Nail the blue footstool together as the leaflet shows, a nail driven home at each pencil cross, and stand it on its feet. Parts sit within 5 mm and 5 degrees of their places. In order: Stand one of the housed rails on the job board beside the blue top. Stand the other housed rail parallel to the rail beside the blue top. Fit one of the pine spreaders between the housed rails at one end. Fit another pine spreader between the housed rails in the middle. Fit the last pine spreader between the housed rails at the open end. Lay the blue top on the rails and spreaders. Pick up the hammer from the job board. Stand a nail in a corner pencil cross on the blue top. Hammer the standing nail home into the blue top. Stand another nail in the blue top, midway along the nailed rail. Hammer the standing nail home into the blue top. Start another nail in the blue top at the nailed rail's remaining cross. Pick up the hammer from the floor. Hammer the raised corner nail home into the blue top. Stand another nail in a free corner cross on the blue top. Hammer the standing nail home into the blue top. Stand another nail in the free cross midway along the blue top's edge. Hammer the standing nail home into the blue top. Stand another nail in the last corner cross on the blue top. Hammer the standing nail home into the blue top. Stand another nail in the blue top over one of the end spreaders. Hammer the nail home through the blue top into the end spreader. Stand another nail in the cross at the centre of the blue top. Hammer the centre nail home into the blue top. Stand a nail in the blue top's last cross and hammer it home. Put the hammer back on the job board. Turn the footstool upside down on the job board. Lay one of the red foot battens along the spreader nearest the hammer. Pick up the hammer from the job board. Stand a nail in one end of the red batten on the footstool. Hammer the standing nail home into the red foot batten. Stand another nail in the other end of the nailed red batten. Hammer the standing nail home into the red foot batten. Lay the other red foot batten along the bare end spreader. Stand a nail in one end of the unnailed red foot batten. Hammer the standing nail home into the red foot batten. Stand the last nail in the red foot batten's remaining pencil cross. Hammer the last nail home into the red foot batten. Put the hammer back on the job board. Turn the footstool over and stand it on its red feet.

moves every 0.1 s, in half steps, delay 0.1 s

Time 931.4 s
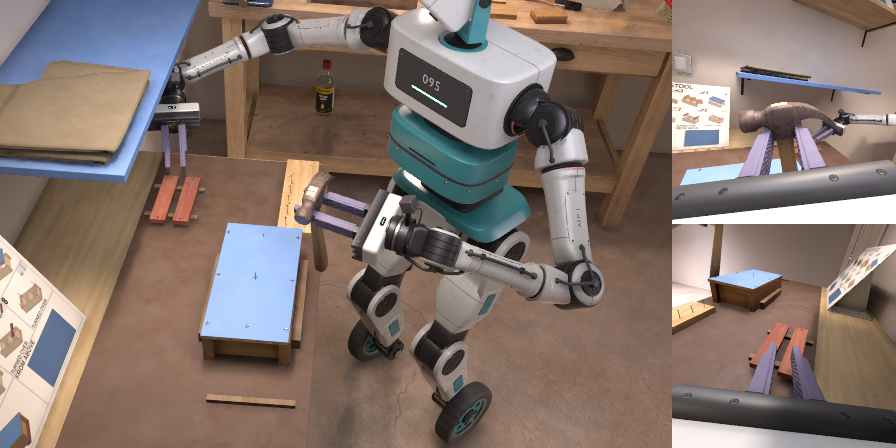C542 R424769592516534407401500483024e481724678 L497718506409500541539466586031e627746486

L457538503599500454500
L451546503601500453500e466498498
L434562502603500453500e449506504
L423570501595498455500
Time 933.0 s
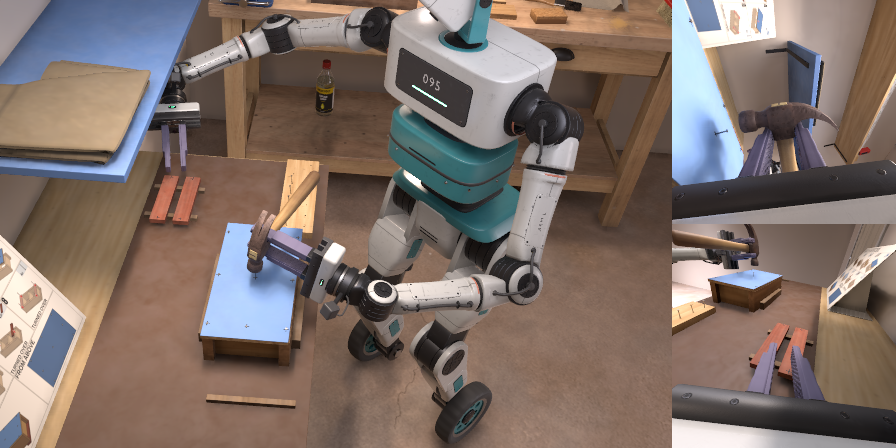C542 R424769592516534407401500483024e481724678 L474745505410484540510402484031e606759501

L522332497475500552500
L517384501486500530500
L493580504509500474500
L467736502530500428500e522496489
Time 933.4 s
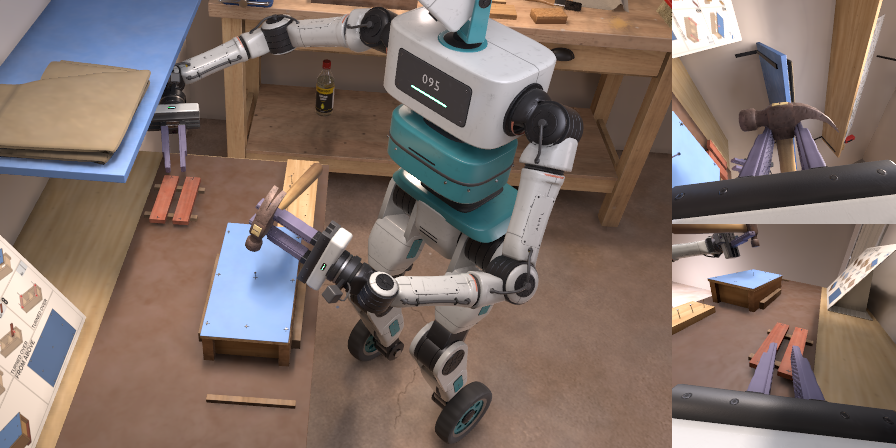C542 R424769592516534407401500483024e481724678 L477725505414471542530405495031e606759501

L485622500516500465500
L518374496481498540500
L525330498473500555500e481504506
L516384499e486492494
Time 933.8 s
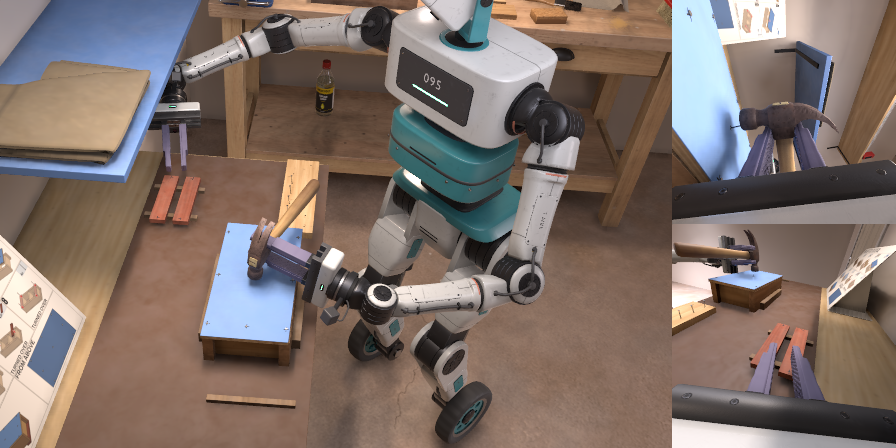C542 R423770591516534407401500483024e481724678 L476730505413473542527404493031e604760502

L492578502511500475500e515498495
L469732501532500429500e522496491
L486624502516500464500e512502498
L518372498479498540500e489502506
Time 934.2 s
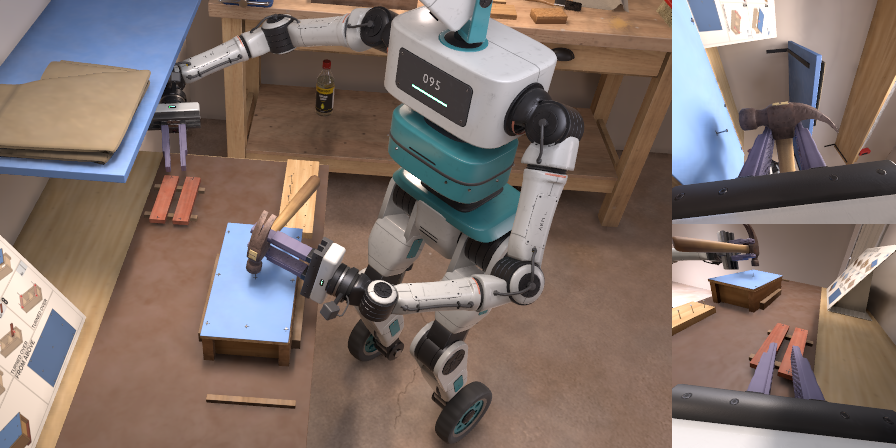C542 R424769592516534407401500483024e481724678 L474745505410484540509402483031e606759501

L523330499473500555500
L515384500
L493578504510500474500
L469732501530500428500e525496488
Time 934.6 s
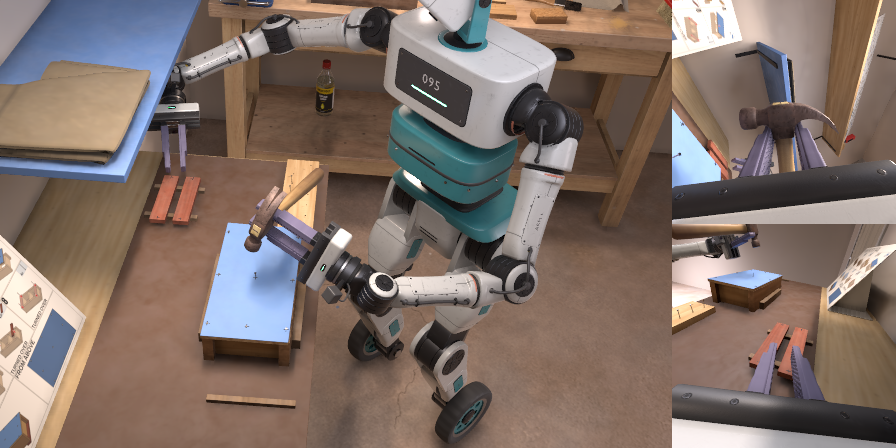C542 R424769592516534407401500483024e481724678 L477726505414471543530405495031e606759501

L485622500516500465500e513500496
L518372496481498540500e489502506
L525328498473498553500e483502505
L516382499485500532500e484494497
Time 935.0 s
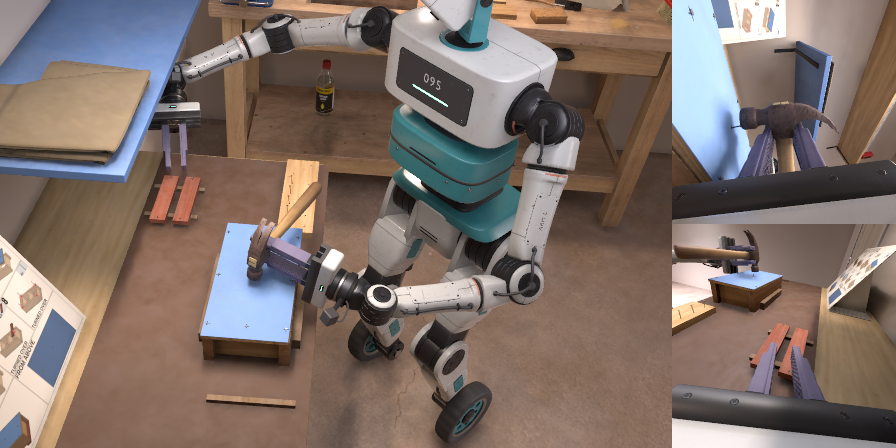C542 R423770591516534407401500483024e481724678 L476731505413472542527404493031e604760502

L491580505510502474500e515498493
L466734500531500427500e524496488
L485622500516500465500e512502498
L518372498482498541500e490502507
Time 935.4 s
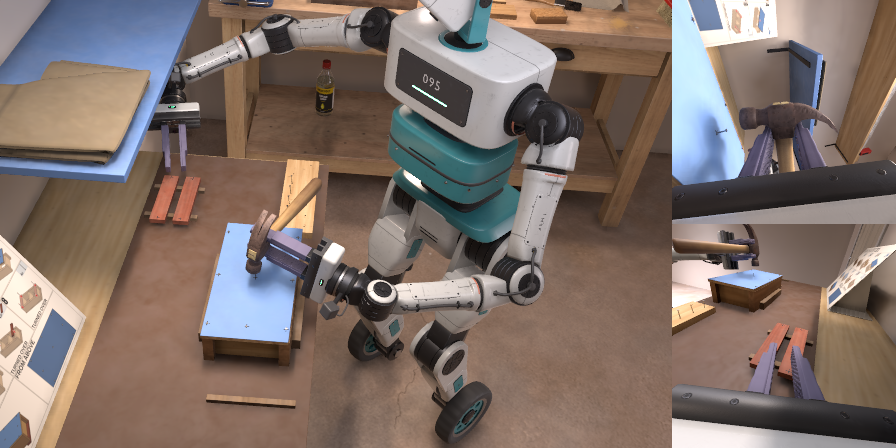C542 R424769592516534407401500483024e481724678 L474746505410485540509402484031e606759501

L525328498473498555500e483500505
L516384499e485494499
L493580504510502474500e513500496
L469732501531500427500e522498489
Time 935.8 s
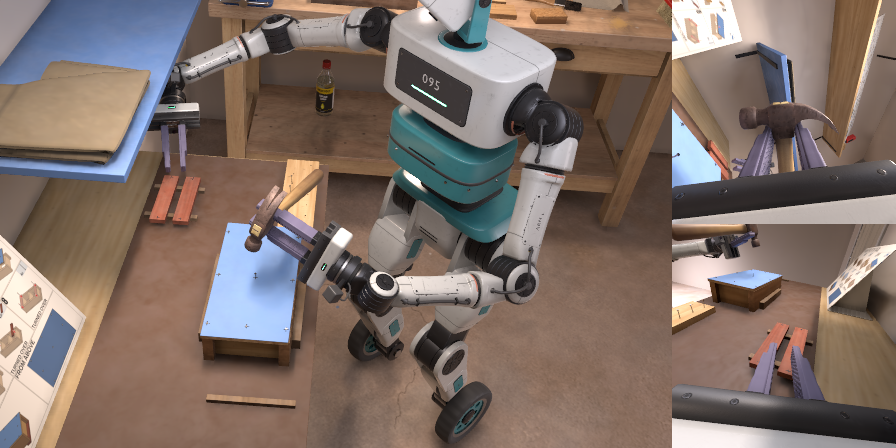C542 R424769592516534407401500483024e481724678 L477726505414471542530405495031e606759501

L485622500516500464500e512502498
L518370498481498540500e487502506
L523326499473500553500e483498499
L515384500e485492492
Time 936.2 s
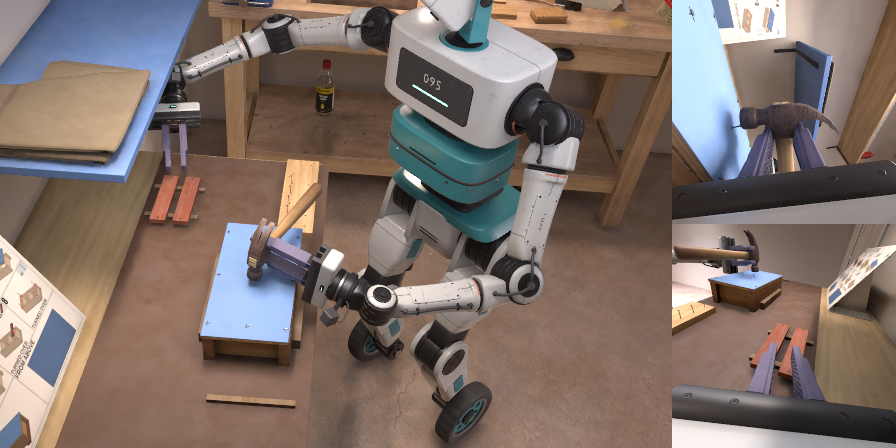C542 R423770591516534407401500483024e481724678 L476730505413472541527404493031e604760502

L492580502509500474500e517498493
L468734500530500428500e524496488
L485622500516500465500e512500498
L518368498482498541500e490502507
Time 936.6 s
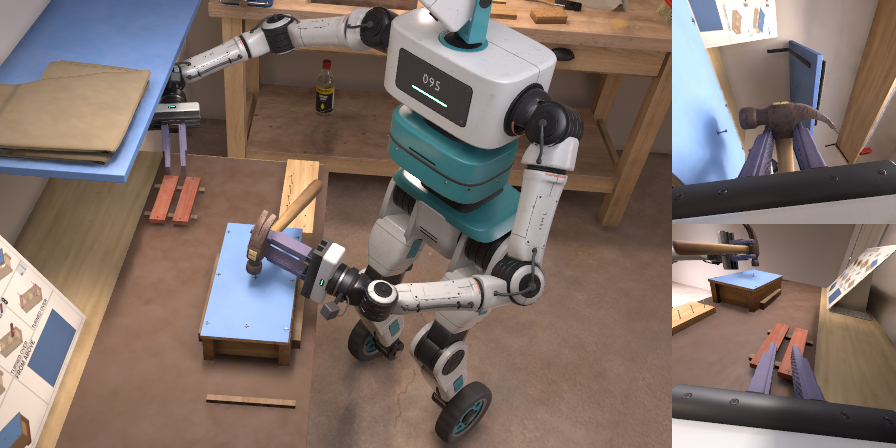C542 R424769592516534407401500483024e481724678 L474746505410484541510402484031e606759501

L523326501475500552500
L515384500486500530500
L490580503509500474500
L468734500530500428500e525496488
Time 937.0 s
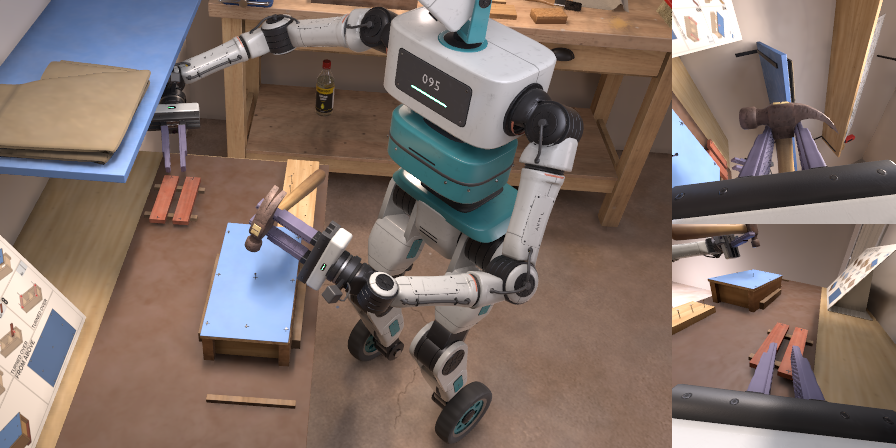C542 R424769592516534407401500483024e481724678 L477726505414471543530405495031e605759501

L487622500516500465500e515500495
L518370498481498540500e493500504
L522360503471500526500
L512464513478500469500
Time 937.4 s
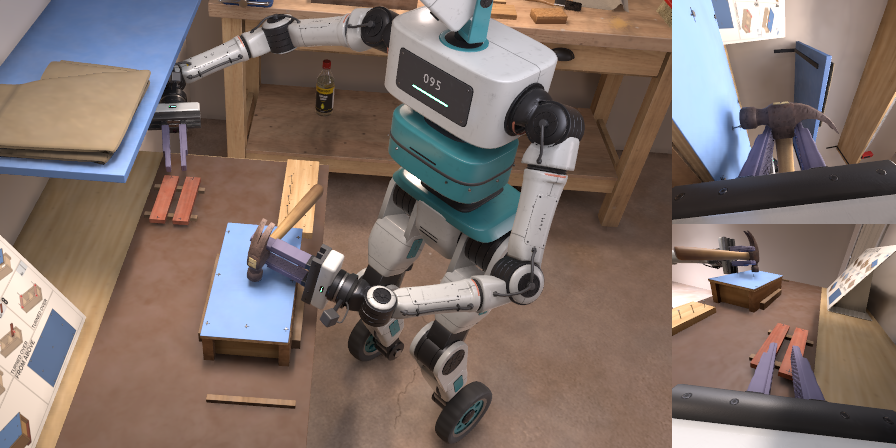C542 R423770592516534407401500483024e481724678 L476731505413474542525404493031e607758499

L509560510489498447500
L505534496498498473500
hold
hold
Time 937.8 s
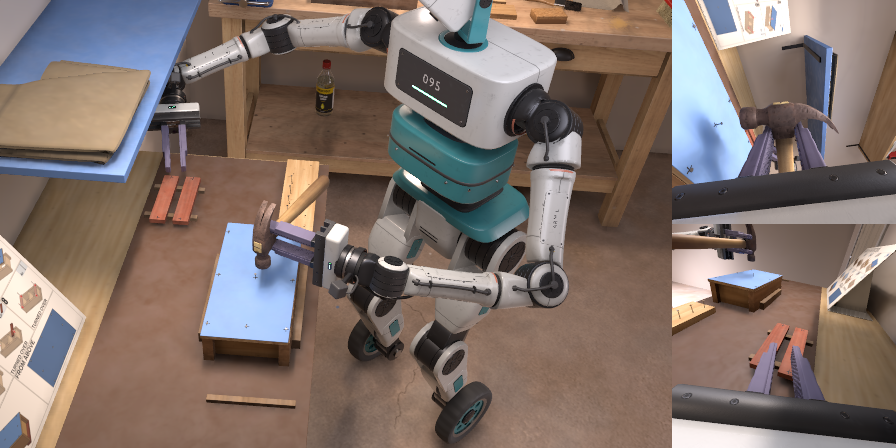C542 R423769592516534407401500483024e481724678 L478738506409501542499400500031e612748488

hold
hold
L498446501511502536500
L501404496521502565500
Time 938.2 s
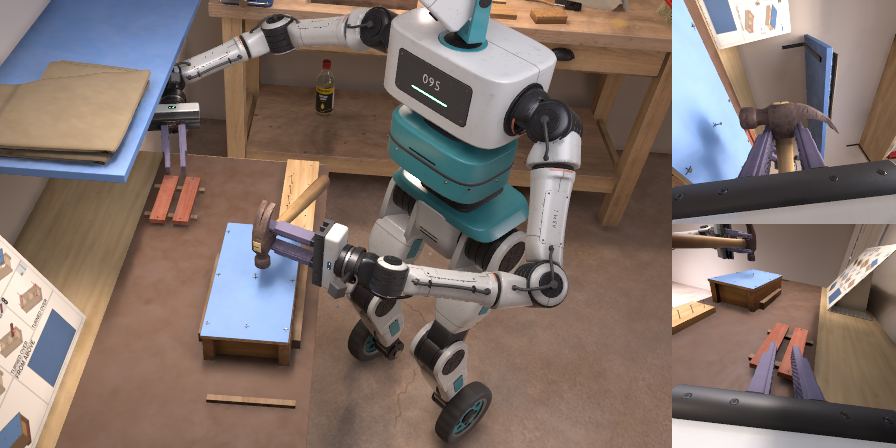C542 R424769592516534407401500483024e481724678 L477733507410490543510401497031e610753492

L503432491516498550500
L498498494510498512500
L479640500520500458500e519502494
L470732505530500428500e524494482
